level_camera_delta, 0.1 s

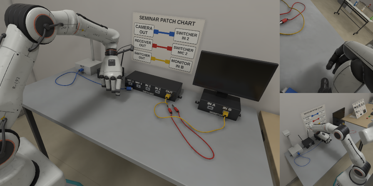R -90 437 724, 7 100 0, 10 0 -99, 15, tips 24 41 154, 24 92 156, 9 62 105, -14 57 94, -31 55 85. Base. Camera 467, 3 51 86, 100 -6 0

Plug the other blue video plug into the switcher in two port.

R505502527500498500494t500505500i500495500m500500500r500500500l501501499 B500500500
